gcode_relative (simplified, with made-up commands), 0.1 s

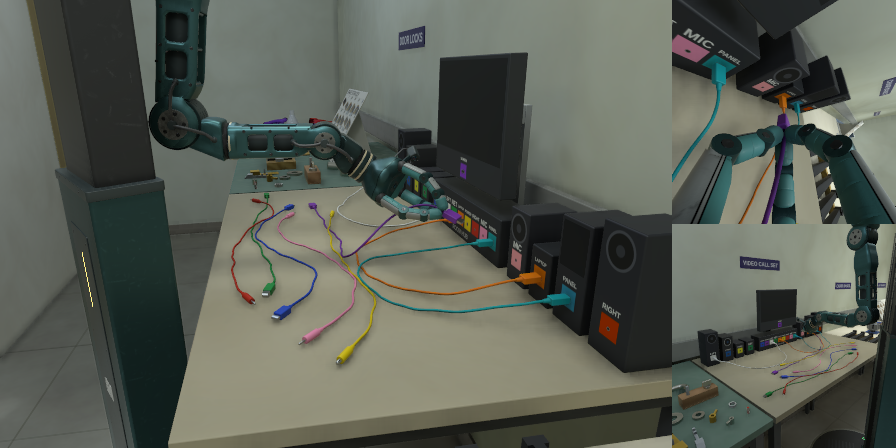R 338 -304 968, 19 -92 -33, -78 -35 52, 2, tips 0 -10 153, 9 5 154, -6 4 152. Base. Camera -306 -849 1210, 58 75 -30, 79 -62 -3

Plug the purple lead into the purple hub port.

G91 G1 X0.0 Y0.0 Z0.0 A0.0 B0.0 C0.0 S0.0
M100 (base) 0.0 0.0 1.4
